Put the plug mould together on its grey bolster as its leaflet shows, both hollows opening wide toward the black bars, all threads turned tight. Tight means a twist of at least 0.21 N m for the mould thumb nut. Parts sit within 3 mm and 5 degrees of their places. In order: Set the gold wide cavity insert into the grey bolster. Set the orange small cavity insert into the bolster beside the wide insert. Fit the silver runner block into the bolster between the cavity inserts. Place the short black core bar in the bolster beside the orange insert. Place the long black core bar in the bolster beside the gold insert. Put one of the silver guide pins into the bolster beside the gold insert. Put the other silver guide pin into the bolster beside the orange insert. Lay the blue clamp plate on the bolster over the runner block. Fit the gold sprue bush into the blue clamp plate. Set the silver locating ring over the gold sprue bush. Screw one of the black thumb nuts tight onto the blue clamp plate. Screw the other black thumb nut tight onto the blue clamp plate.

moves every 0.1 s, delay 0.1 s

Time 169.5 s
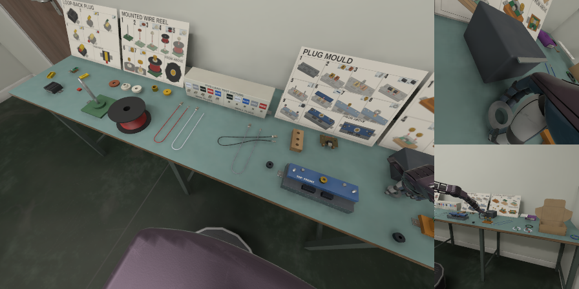C556 R661646297501600500599499512038t512511604i520563606m505562605r492533556l482533550e612567241

hold
R499495499t502516497i499492498m500492498r500500498l501501498
R499489499500499500500i499492499r500500498l501500498
R498480495500497500500t501513498i499493499m500493498r500500498l500500498
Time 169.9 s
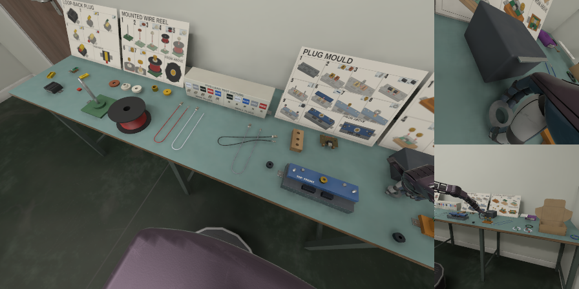C556 R661645297500600500599500512036t513513604i520562605m505561605r492534552l483533547e613566240

R496474489500494500500t500511499i499494500m500494499r500500498l500500498e508480475
R494470480500488500500i499494499r500500498l500500498e510477463
R491470473500484500500t500514498i499493499m500493498r500500498
R490472468500481500500t500516497r500501498l500501498
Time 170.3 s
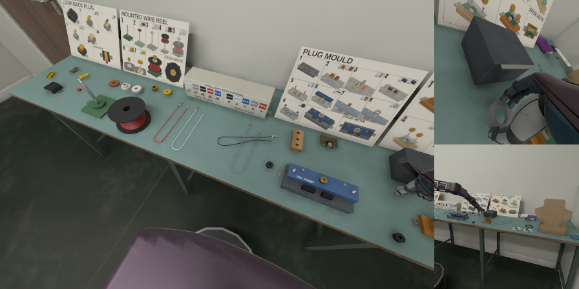C556 R660635291500600500597500524036t513513605i520562606m505561605r492533550l482533545e616558226

R489475467500480500500i499492498m500492497
R489480467500479500500
R490484467500479500500t501516497r499501499l500501499
R490487467500480500500i499493499
